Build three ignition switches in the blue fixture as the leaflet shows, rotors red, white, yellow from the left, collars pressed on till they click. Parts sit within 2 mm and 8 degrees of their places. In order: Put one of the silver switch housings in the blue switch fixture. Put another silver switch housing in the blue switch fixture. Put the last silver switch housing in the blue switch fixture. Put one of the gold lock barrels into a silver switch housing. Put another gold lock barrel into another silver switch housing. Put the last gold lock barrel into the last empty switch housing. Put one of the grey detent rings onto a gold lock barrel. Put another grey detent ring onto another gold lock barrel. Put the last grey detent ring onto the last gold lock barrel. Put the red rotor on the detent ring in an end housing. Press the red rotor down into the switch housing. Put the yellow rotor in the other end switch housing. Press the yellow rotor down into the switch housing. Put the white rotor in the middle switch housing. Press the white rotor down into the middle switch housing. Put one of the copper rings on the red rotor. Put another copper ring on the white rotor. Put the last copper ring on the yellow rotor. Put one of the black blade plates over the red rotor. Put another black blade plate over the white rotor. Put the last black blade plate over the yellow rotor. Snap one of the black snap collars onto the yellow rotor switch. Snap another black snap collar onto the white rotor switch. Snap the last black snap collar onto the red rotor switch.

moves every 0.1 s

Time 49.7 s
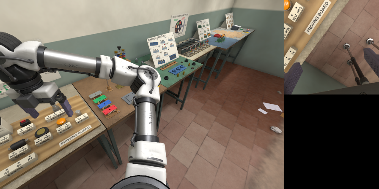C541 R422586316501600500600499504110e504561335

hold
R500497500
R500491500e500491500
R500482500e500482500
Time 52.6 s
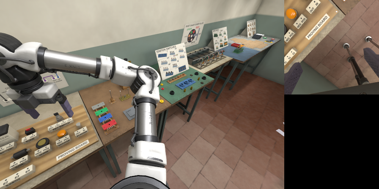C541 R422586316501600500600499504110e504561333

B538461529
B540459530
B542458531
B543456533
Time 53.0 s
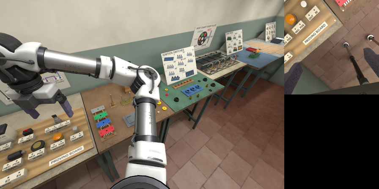C541 R422586316501600500600499504110e504561335

B544455534
B545454534
B546454534
B547453535
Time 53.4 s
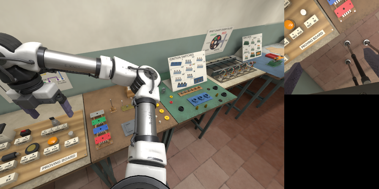C541 R422586316501600500600499504110e504561335

B547453536
B547453535
B546453535
B546453534
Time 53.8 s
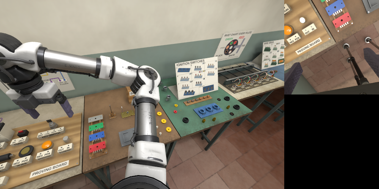C541 R422586316501600500600499504110e503561333

B545454534
B544456533
B543457532
B541459531
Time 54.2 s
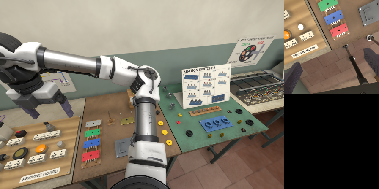C541 R422586316501600500600499504110e503561333

B539460530
B537462529
B536464527
B533466525
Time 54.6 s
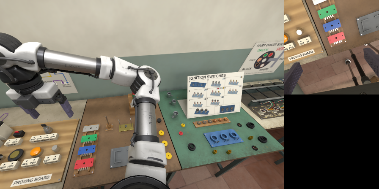C541 R422586316501600500600499504110e504561335

B530468523
B527471521
B525474519
B522478517
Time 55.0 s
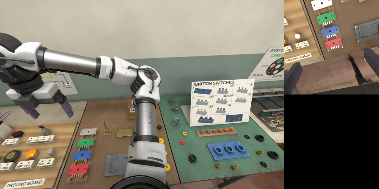C541 R422586316501600500600499504110e504561334

B519481514
B516484512
B513486509
B509490507
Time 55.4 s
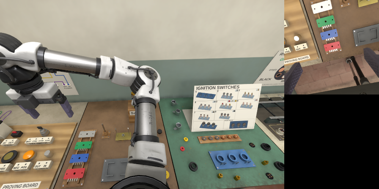C541 R422586315501600500600499504110e504561334

B506493505
hold
hold
hold
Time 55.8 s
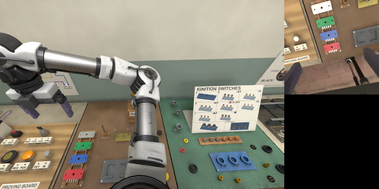C541 R422586315501600500600499504110e504561335

R512506503500505500460e521492497
R526512507500511501460e542481491
R540517512500516501460e559472483
R545519513500518500500e560478480
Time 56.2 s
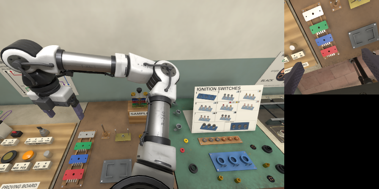C541 R434592319500600500599500488096e518555331

R547521513500519500460e557494481
R548522513500519500460e553507482
R548522514499519500500e551512481
R548522514499519500500
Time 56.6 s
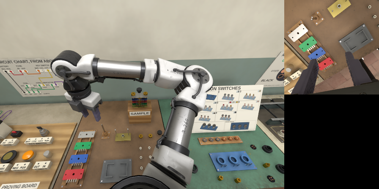C541 R451599323500600500594500466049e540555323

R548522514500519500500
R549522514500519499500
R548522514500519499500
R548522513500519500500
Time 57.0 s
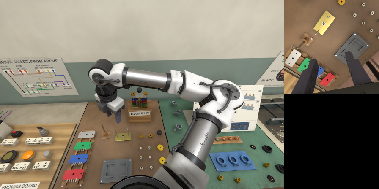C541 R473609329500600500579500439049e559561313

R548522513500519500500
R548521513500519499500
R548521514500519499500
R548522514500519500500
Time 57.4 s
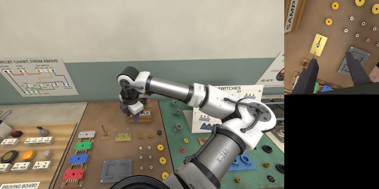C541 R492618335500600500560500420049e573567299

R549522514500519500500
R549522513500519499500
R548521513501519499500
R548521513501519500500
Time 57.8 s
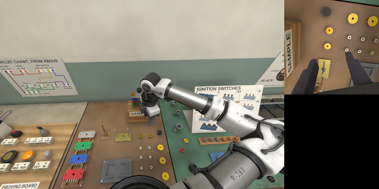C541 R511627340500600500537500407049e582572285

R548521513500519500500
R549522513500519500500
R548522513500519499500
R548522513500519499500
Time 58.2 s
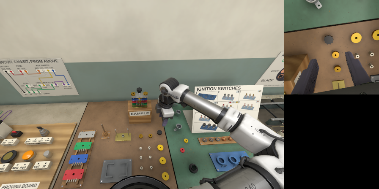C541 R529635345500600500514500401049e586577275

R548521513500519500500
R548521513500519500500
R548521513500519500500
R546521513501519499500
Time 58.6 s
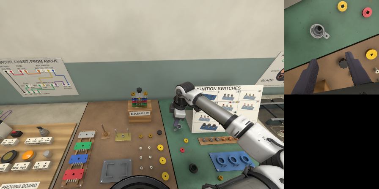C541 R550644351499600499484499401049e588581269

R539518511501516499500e501512495
R529513508500511499500
R515507504500506500500
hold
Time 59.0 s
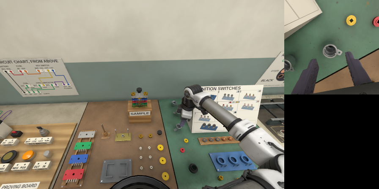C541 R560649353500600500470500405049e588584268

R500500500
hold
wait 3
R500500501
hold
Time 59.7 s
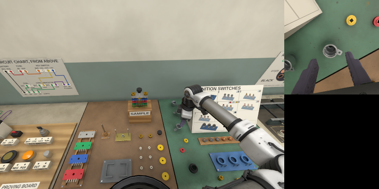C541 R560649354500600500470500405049e588584268

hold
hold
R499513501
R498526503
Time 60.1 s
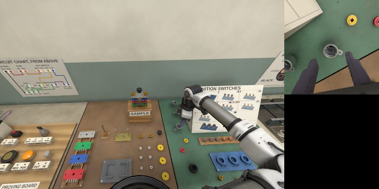C541 R560650354500600500470500405049e588585268

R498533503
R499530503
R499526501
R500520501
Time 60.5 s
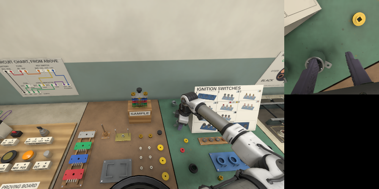C541 R560662355500600500470500405048e587591270

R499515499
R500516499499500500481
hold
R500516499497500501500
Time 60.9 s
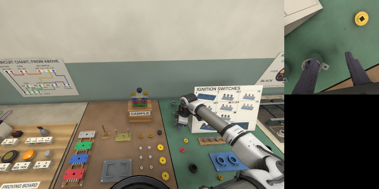C541 R560663356501600503470503405041e588591270

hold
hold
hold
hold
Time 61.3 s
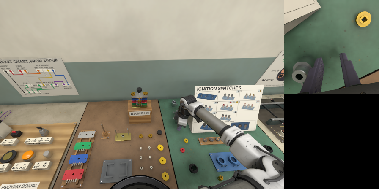C541 R559667355500600500470500405029e587593269

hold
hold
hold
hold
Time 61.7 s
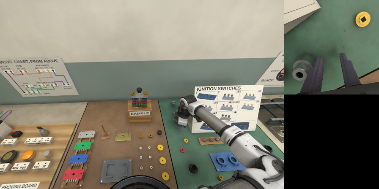C541 R559667355500600500470500404029e587593270

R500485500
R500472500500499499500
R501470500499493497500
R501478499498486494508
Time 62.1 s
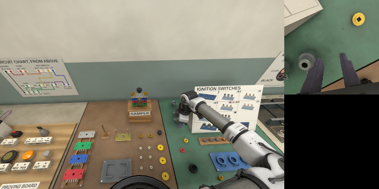C541 R560660355501600500472500404029e588588270

R502488501498476489500
R503496502499469484500
R504500503501464481500e499486505
R504500504503462481500
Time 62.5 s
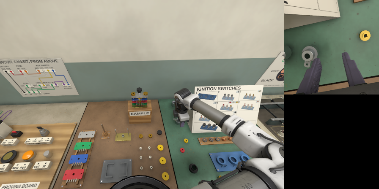C541 R561655355518598502507500400037e587580273

R504499505506461482500
R503499506508461482500
R502498507511461484500
R500498508512462485500
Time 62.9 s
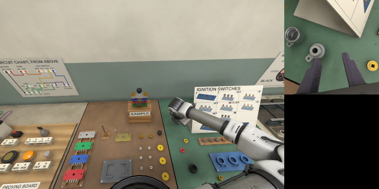C541 R562656358535590525558500419037e588575268

R499498507514462487500e507499463
R498498507515463489500
R498498505514468493500
R498498504511476496500
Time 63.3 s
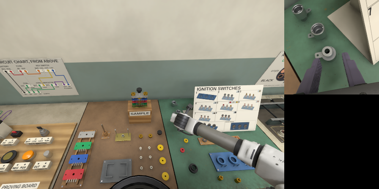C541 R561654361524575562593500464037e590574253

R499499502506487498500
hold
hold
hold
R500500500
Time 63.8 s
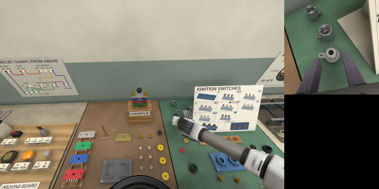C541 R561654361518571568597500475037e591575249

R500502501
R501510508
R502519514
R502522516
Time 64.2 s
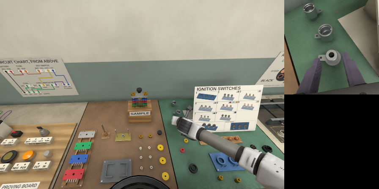C541 R561659365518571568597500475037e591578252

R503519514
R503514512
R502511511
R501507506
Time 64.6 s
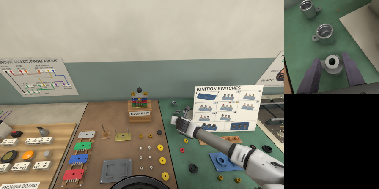C541 R562664370518571568597500475037e590584257

R501503502
hold
R500500500500500500480
R500500500
hold
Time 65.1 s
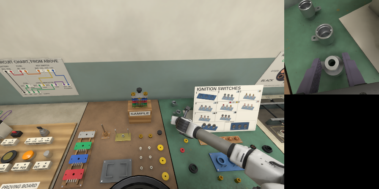C541 R562665370518571568597500475037e590584257

hold
hold
hold
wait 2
R500489500500500500490
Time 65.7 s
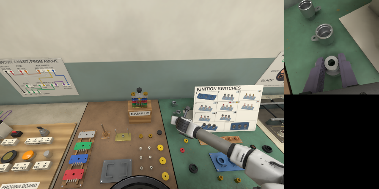C541 R562665370518571568597500475024e590584257

R500478500
R501474497497501501500
R503480492493502503500
R507491485486505505500
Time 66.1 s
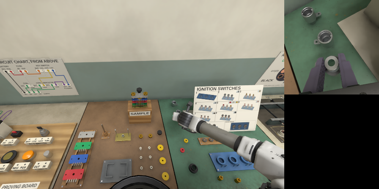C541 R563656368517576563596501473024e590574258

R510500478481507506500
R511505473477508508500e489459516
R512506471475509509500e490468514
R512506470474509511500
